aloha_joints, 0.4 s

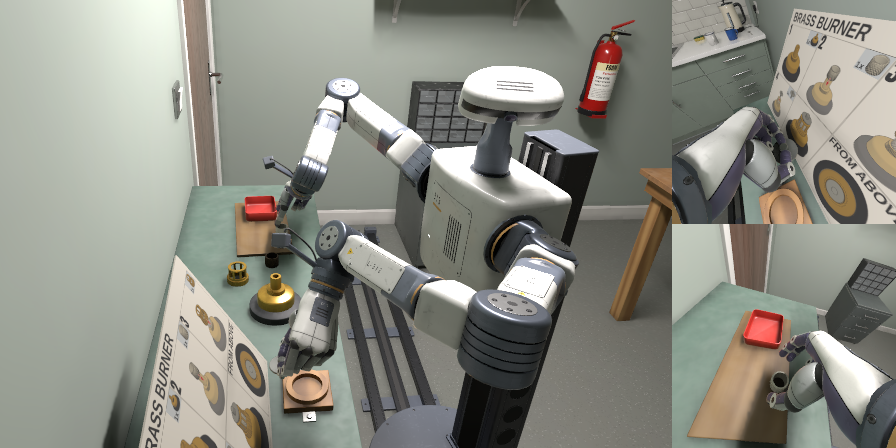R joints 132 66 -139 135 -109 108 1, 398 -402 75, 36 -14 -92, -37 -93 0, 60, tips 15 10 125, 24 84 126, 7 85 125, -10 40 66, -22 39 60. L joints 110 44 -103 121 63 -104 155, 541 218 137, 42 -12 -90, -27 -96 0, 3, tips 18 -33 106, 18 -58 108, 6 -45 63, -10 -43 56, -22 -42 51. Torso joints 617. Base. Camera 687 856 772, -29 -82 -49, -95 31 5
[1.914, 0.766, -1.805, 2.113, 1.106, -1.820, 2.709, 0.03, 0.018, -0.033, 0.106, 0.018, -0.058, 0.108, 0.006, -0.045, 0.063, -0.010, -0.043, 0.056, -0.022, -0.042, 0.051, 2.307, 1.158, -2.430, 2.364, -1.899, 1.887, 0.012, 0.62, 0.015, 0.010, 0.125, 0.024, 0.084, 0.126, 0.007, 0.085, 0.125, -0.010, 0.040, 0.066, -0.022, 0.039, 0.060, 0.617, 0.000, 0.000, 0.000]

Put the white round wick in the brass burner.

[1.915, 0.766, -1.805, 2.113, 1.107, -1.821, 2.709, 0.00, 0.018, -0.037, 0.105, 0.019, -0.053, 0.105, 0.006, -0.045, 0.063, -0.010, -0.042, 0.056, -0.021, -0.041, 0.052, 2.281, 1.170, -2.446, 2.375, -1.934, 1.876, 0.028, 0.54, 0.015, 0.014, 0.125, 0.024, 0.080, 0.126, 0.007, 0.080, 0.125, -0.010, 0.040, 0.066, -0.021, 0.039, 0.060, 0.617, 0.000, 0.000, 0.000]
